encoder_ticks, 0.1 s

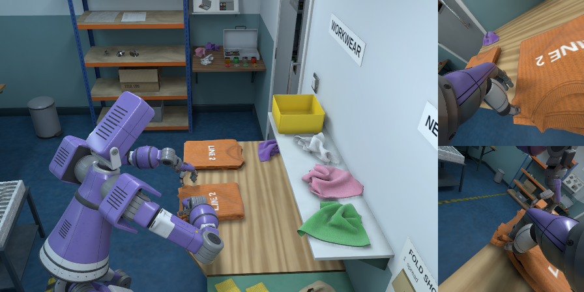R joints 66 53 -67 116 64 -42 -12, 416 -74 809, 5 11 -99, 40 91 12, 1, tips 16 34 125, 22 50 125, 8 50 125, -13 48 122. L joints 75 32 -59 98 32 -72 44, 569 85 839, -2 0 -100, -98 20 2, 48, tips 15 -15 124, 21 -78 125, 4 -79 125, -13 -79 122. Torso joints 421. Base. Camera -472 -1124 2141, 60 57 -56, 69 -72 1
2804,2655,1283,3372,2776,1575,1915,1,16,34,125,22,50,125,8,50,125,-13,48,122,2899,2412,1375,3161,2410,1227,2551,48,15,-15,124,21,-78,125,4,-79,125,-13,-79,122,421,0,0,2048

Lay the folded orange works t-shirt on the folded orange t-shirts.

2804,2655,1283,3372,2776,1575,1915,0,21,78,102,18,24,112,5,38,119,-13,48,122,2902,2396,1383,3159,2392,1181,2600,48,15,-14,124,21,-78,125,4,-78,125,-13,-79,122,421,0,0,2048
